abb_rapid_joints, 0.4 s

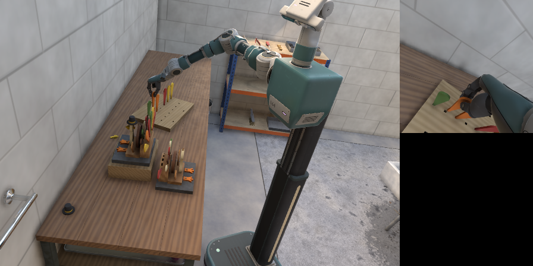R joints 74 92 -110 72 68 -21 49, 392 -706 161, 3 -3 -100, 73 -69 4, 1, tips 15 39 125, 24 54 126, 6 55 125, -10 41 56, -22 42 51. Torso joints 861. Base. Camera 833 827 960, -38 -75 -54, -92 37 13
MoveAbsJ [73.5,92.2,-110.4,72.1,67.9,-20.8,48.7], vmax, fine, tool0;
g_MoveTo 0.6;
Set_thumb [14.6,38.7,124.6];
Set_index [23.8,53.6,126.0];
Set_middle [5.6,54.9,125.1];
Set_ring [-10.0,41.5,56.4];
Set_little [-21.7,42.2,50.8];
Set_torso [860.7];
Set_base [0.0,0.0,0.0];

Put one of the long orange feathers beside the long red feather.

MoveAbsJ [80.6,97.3,-94.9,79.9,71.8,-46.7,36.9], vmax, fine, tool0;
g_MoveTo 0.0;
Set_thumb [17.1,59.2,116.5];
Set_index [20.9,41.2,121.0];
Set_middle [5.3,45.8,120.4];
Set_ring [-10.0,42.6,55.8];
Set_little [-21.1,41.4,51.4];
Set_base [0.0,0.1,0.0];
